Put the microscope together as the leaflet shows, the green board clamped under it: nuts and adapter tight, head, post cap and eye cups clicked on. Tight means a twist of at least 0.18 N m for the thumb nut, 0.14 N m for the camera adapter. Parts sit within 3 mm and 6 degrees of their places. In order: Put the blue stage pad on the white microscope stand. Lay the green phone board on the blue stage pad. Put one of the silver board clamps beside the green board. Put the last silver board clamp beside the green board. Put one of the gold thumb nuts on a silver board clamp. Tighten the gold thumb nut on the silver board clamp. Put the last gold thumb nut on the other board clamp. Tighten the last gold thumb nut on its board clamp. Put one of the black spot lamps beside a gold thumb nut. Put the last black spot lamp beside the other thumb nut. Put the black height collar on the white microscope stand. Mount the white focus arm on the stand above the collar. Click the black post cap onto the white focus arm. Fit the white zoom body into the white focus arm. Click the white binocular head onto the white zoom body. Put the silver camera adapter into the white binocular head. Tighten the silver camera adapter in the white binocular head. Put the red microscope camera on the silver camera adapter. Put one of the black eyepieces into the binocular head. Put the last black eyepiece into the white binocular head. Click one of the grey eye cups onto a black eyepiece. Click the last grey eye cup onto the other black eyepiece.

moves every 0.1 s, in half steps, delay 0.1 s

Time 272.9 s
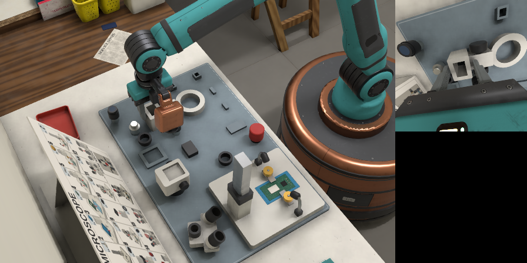C553 R465786476500600501585500552053

R502498500500500500460
R502498500500500500490
R502498500500500500490
R502498500500500500490
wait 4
R502488500
R500478502
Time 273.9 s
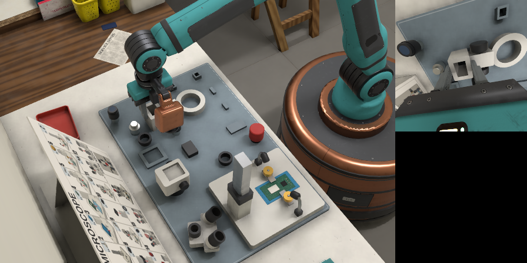C553 R465786476500600500585500552043

R502468500
R506464501
R506462499
R504468499
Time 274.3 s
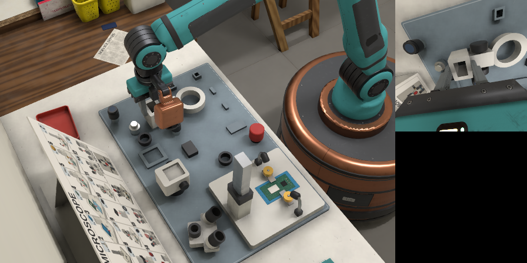C553 R465782476499600500585500552043

R502476500
R502486500
hold
hold
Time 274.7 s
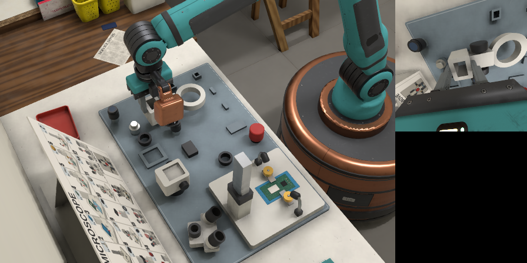C553 R465779475499600500585500552043

hold
R502480502502500498500
R502464500
R502442498
R501430496
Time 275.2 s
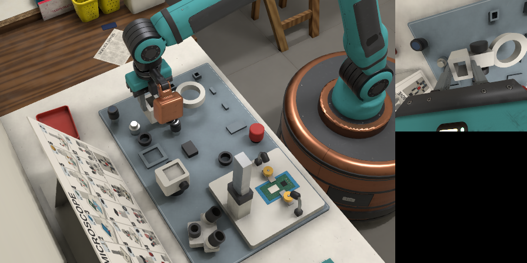C553 R465776475500600501585500552043

R505416491
R512406486
R524402479
R533400472
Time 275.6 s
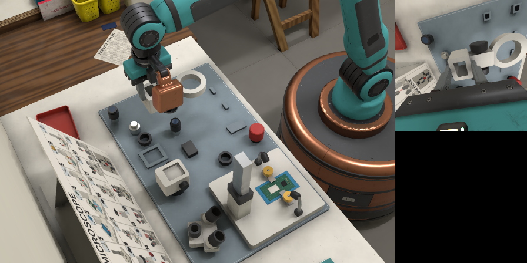C553 R466762474500600501585500552043

R538402465
R539400457
R542402452
R544402452
